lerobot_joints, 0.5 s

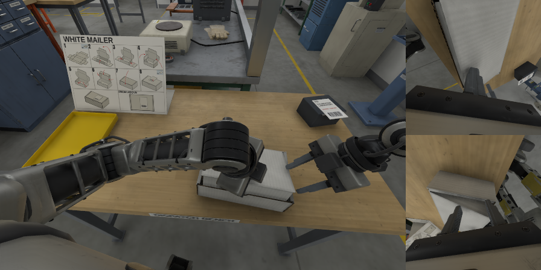R joints 99 59 -119 117 -73 48 -74, 370 -156 909, -4 47 -88, -88 -44 -20, 52. L joints 43 15 -66 127 32 -102 156, 337 -35 928, 36 -30 -88, 87 -23 43, 0. Torso joints 429. Base. Head 16 49. Camera 116 21 1299, 64 18 -75, 27 -96 0
{"right_j1.pos": 98.7, "right_j2.pos": 59.4, "right_j3.pos": -118.7, "right_j4.pos": 116.9, "right_j5.pos": -73.5, "right_j6.pos": 48.2, "right_j7.pos": -73.7, "right_grip.pos": 47, "left_j1.pos": 43.2, "left_j2.pos": 14.9, "left_j3.pos": -65.9, "left_j4.pos": 127.3, "left_j5.pos": 32.4, "left_j6.pos": -102.2, "left_j7.pos": 156.4, "left_grip.pos": 0, "t1.pos": 428.6, "forward.pos": 0.0, "left.pos": 0.0, "turn_left.pos": 0.0, "pan.pos": 15.5, "tilt.pos": 48.7}

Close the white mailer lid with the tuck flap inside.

{"right_j1.pos": 102.7, "right_j2.pos": 65.8, "right_j3.pos": -116.2, "right_j4.pos": 116.6, "right_j5.pos": -68.5, "right_j6.pos": 56.2, "right_j7.pos": -79.3, "right_grip.pos": 47, "left_j1.pos": 40.2, "left_j2.pos": 17.1, "left_j3.pos": -70.1, "left_j4.pos": 125.7, "left_j5.pos": 27.8, "left_j6.pos": -96.7, "left_j7.pos": 156.5, "left_grip.pos": 0, "t1.pos": 428.8, "forward.pos": -0.1, "left.pos": 0.0, "turn_left.pos": 0.0, "pan.pos": 15.5, "tilt.pos": 48.7}
